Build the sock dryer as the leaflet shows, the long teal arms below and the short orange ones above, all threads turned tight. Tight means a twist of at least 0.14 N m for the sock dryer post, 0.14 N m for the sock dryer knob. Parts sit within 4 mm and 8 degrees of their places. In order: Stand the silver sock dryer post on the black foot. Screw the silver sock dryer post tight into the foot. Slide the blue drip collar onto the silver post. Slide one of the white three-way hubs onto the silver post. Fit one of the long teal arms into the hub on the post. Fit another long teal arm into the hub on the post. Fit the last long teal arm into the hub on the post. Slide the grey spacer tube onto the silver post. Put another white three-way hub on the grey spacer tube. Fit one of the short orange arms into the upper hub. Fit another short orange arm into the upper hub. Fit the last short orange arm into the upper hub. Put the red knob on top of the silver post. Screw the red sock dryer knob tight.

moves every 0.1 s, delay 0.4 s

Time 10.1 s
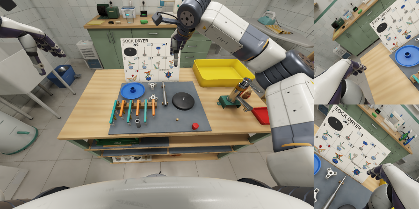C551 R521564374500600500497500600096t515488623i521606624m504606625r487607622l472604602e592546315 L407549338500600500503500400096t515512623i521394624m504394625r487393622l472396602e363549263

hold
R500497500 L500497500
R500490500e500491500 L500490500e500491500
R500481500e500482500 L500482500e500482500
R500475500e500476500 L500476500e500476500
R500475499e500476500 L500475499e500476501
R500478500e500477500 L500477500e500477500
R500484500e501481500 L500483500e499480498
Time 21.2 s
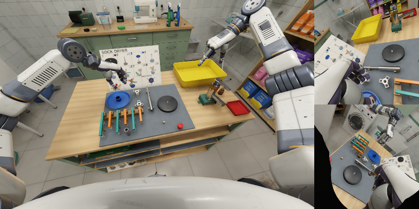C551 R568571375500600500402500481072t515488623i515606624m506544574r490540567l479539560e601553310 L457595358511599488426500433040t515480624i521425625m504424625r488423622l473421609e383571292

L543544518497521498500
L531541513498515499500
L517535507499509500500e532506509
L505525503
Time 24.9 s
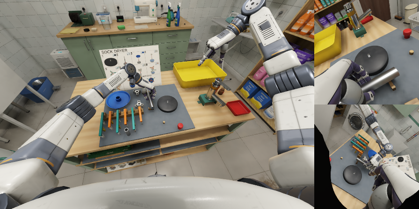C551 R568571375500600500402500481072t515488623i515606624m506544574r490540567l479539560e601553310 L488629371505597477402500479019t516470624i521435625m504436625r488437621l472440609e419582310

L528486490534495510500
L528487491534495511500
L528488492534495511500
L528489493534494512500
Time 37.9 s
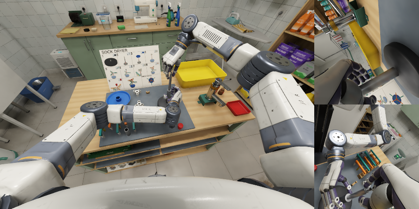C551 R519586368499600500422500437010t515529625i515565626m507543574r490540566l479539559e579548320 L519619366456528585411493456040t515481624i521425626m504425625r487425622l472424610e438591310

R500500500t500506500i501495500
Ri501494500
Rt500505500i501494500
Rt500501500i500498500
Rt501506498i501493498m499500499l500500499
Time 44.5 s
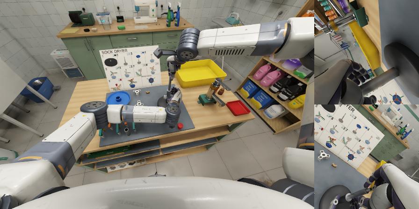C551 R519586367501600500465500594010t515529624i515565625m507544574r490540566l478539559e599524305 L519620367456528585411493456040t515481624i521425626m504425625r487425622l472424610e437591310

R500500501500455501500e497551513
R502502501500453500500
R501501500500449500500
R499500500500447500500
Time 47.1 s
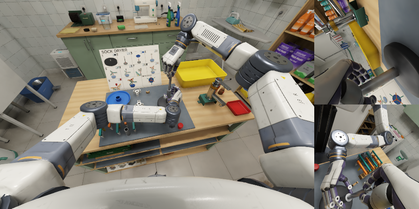C551 R519585368500600500421500439001t515535624i516558625m507544571r490540563l479540556e581548319 L519619366456529585411493456040t515481624i521425626m504425625r487425622l472424610e438591310

R501500500500555501500m500500497r500501497l500501498e539485477
R500500500501550501500e528474480
R500500500501546501500t504516495m500500497l500501498
R500500500501544501500m500501498r499501499
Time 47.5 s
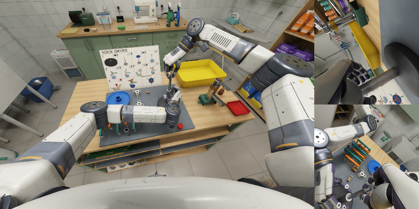C551 R519587368501600500401501489001t514535624i517559625m507544567r490540560l479540554e597547312 L519620366456529585411493456040t515481624i521425626m504425625r487425622l472424610e438592310

R500500500500544501500
R500500500500544500500e491470498
R500500500500545500500r500501499
R500500500500547500500e476474507
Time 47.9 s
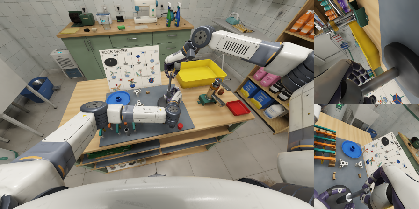C551 R519586368501600500416501555001t514535624i517558625m507544564r490541557l478541552e605537306 L519620367456528585411494456040t515481624i521425626m504425625r487425622l472424610e438591310

R500500501500550500500
R500500501500553500500
R499500501500555500500e454486516
R499500501500555500500t505517494r500501500
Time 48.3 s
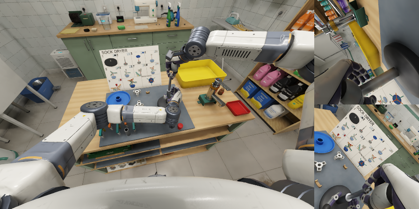C551 R519586368500600500465500594001t515535624i517558625m507545563r490542556l478541551e600527306 L519620366456528585411493456040t515481624i521425626m504425625r487425622l472424610e438591310

R500500501500555499500
R500500501500555499500e450501514
R500500501499556500500
R500500501499555500500
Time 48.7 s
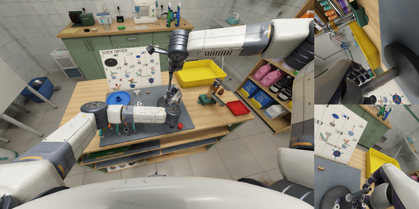C551 R519586368499600500537500593001t514535624i517558625m507545563r490542556l478541551e583521313 L519620366456528585411493456040t515481624i521425626m504425625r487425622l472424610e438591310

R500501500499547500500e462506506
R500500500499536500500e470500502
R499500500500522500500
R500500501
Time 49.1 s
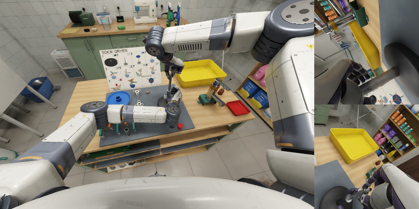C551 R519586368500600500591500540001t515534624i517558625m507545563r490543556l478541551e565524318 L519620367456528585411494456040t515481624i521425626m504425625r487425622l472424610e438591310

Rt506516494i501487495
Rt507518494i501485495
hold
Rt504512496i501490496
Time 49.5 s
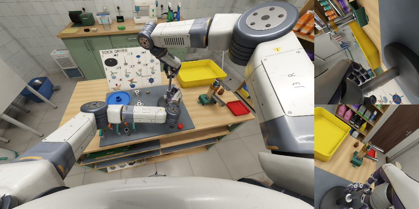C551 R519586368501600501600499497001t515535624i517558625m507545563r490543556l478541551e557524318 L519620366456528585411493456040t515481624i521425626m504425625r487425622l472424610e438591310

Rt500503499i501497499
Rt499498500i501501500
Rt499496500i500503500
Rt500496500i500504500
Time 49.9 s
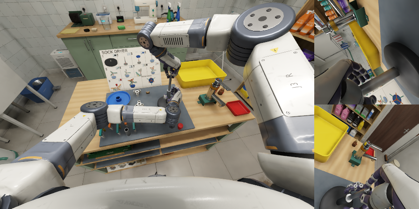C551 R519586368501600500600499497001t516535624i516558626m507545563r490543556l478541551e557524319 L519620366456528585411494456040t515481624i521425626m504425625r487425622l472424610e438591310

hold
Ri500503500m500499503r500499502l500499501
Ri499502500m500498504r500497504l501497503
R500501499500497500500m499499507r500498506l500498505
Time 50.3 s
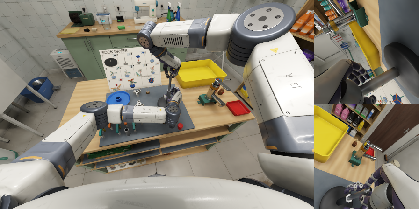C551 R519586368501600500600499497006t515531624i516560625m507545563r490543556l478541551e557524318 L519620366456528585411493456040t515481624i521425626m504425625r487425622l472424610e438591310

R500500500500488500500m499500504r500499505
R500500500500475500500m500500503r500500504l500500502
R500499500500461500500m500500502r500500504l501500502e526486493
R500500500500451500500m500500502r500500502
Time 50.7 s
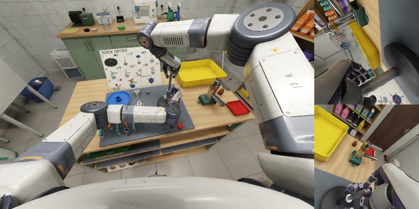C551 R519586368500600500600500498009t515529624i516564625m507543566r490541559l479539553e557524318 L519620366456528585411493456040t515481624i521425626m504425625r487425622l472424610e438591310

R501500500499446500500m500500502r500500502e542486488
R500500499499446500500m500500502l500500502
R500499500500446501500m500500502
R500500500500446501500m500500502e550505485
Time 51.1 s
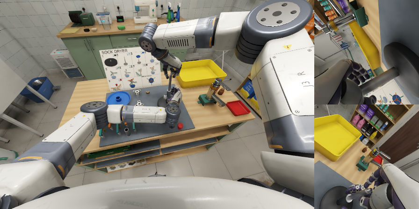C551 R519586368501600500593499538009t515529624i515565625m506543571r490540565l479539557e567520316 L519620366456529585411493456040t515481624i521425626m504425625r487425622l472424610e438591309

R501500500500446501500m500501502
R501500500500447501500e544513484
R500500500500450501500
R500500500500452501500
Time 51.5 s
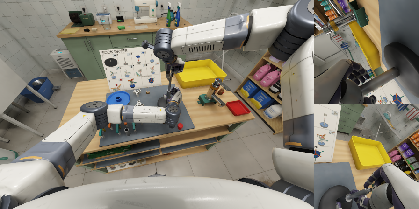C551 R519586368500600500540500592009t515529624i515565625m506543573r490540566l479539559e585519311 L519620366456528585411494456040t515481624i521425626m504425625r487425622l472424610e438591310

R500500501500455501500
R501500502500457501500
R500500502500458501500
R500500501500457501500e502541509
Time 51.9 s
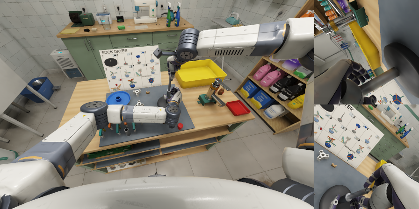C551 R519586367501600500467501594010t515529624i515565625m506544574r490540566l479539559e600525305 L519620366456528585411493456040t515481624i521425626m504425625r487425622l472424610e437591310

R500500501500455500500e492551515
R501502501499451500500
R500501500499447500500
R499500500500446500500
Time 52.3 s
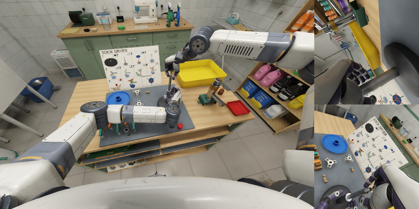C551 R519586368501600500419500559010t515529624i515565625m506544575r490540566l479539559e604537306 L519620366456528585411493456040t515481624i521425626m504425625r487425622l472424610e437591310

R499500499500446500500
R499500500499455500500e454495519
R499500500499466500500
R500500500500481499500
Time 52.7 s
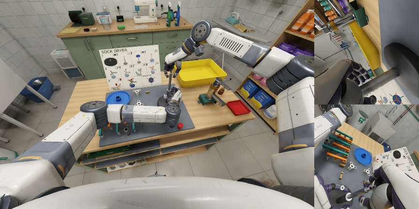C551 R519586368500600500400500492010t515529624i515565625m506544575r490540566l479539559e593549314 L519619366456528585411493456040t515481624i521425626m504425625r487425622l472424610e437591310

R501501499
hold
hold
hold
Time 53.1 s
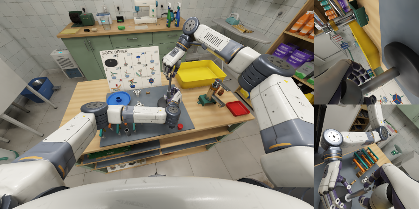C551 R519588368499600499421499439010t515529624i515565625m506544575r490540566l479539559e579550320 L519621367456528585411494456040t515481624i521425626m504425625r487425622l472424610e438592309

Rt500505500i500495500
hold
Rt500505500i500494500
Rt500505500i501494500
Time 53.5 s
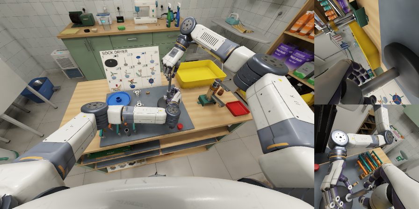C551 R519588368500600500422500437010t515529624i515565625m506544575r490540566l479539559e579550320 L519621366456528585411493456040t515481624i521425626m504425625r487425622l472424610e438592309

Rt500501500i500498500
Rt501506498i501493497m500500499r500500499
Rt501512496i502487495m500500497r500500497l500500498
Rt502517494i503482493l501500497
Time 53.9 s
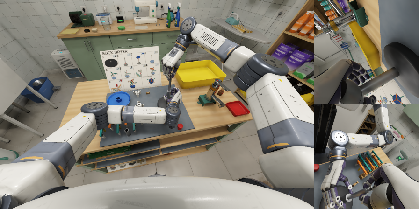C551 R519588368500600500422500437003t515534625i515560626m506544575r490540566l479539559e579550320 L519621366456528585411493456040t515481624i521425626m504425625r487425622l472424610e438592309

R500500500500504500500m500500497r500500497
R500500500500514500500m500500497r500500497l501501497
R501500501500528500500t502517494m500500497r500500497
R501500501501542500500m500500497r500500497l500500498e543501484
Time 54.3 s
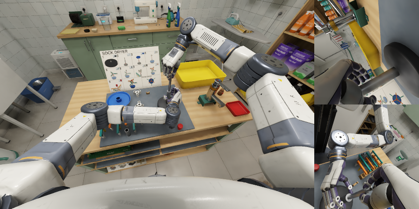C551 R519588368500600500422500437001t515535624i516559625m507544572r490540564l479539558e579550320 L519621366456528585411493456040t515481624i521425626m504425625r487425622l472424610e438592309

R501500500501551500500m500500497r500500497l500500498
R501500500501555501500e545491477
R500500501500554501500m500500497r500501497l500501498
R500500501500550501500
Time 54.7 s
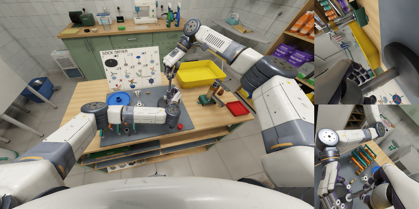C551 R519588368501600500405501468001t515535624i516558625m507544569r490540560l479540555e589551316 L519621366456528585411494456040t515481624i521425626m504425625r487425622l472424610e438592309

R500500501501547501500m500500497e516478487
R500500500501546500500m500500497r499501499l500501499
R500500500500546500500
R500500501500548500500e491487504
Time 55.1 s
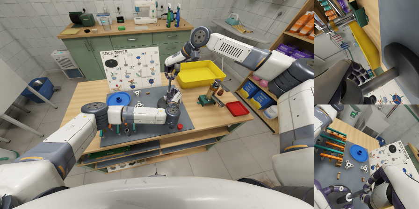C551 R519588368501600499408501540001t515535624i516558625m507544566r491541557l479540552e604547308 L519622367456528585411493456040t515481624i521425626m504425625r487425622l472424610e438592309

R500500501500550500500m500501500r500502499
R500500500500552500500
R500500501501553500500
R500500501501555500500e457488519
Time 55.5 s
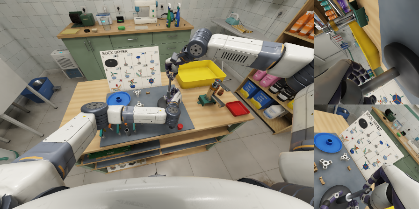C551 R519588368501600500452501588001t514535624i516558625m507544563r490542556l478541551e604538307 L519621366456528585411493456040t515481624i521425626m504425625r487425622l472424610e438592309

R500500501500555500500
R500500501500555500500
R500501500499556500500e449490513
R500501500499555499500e445476507
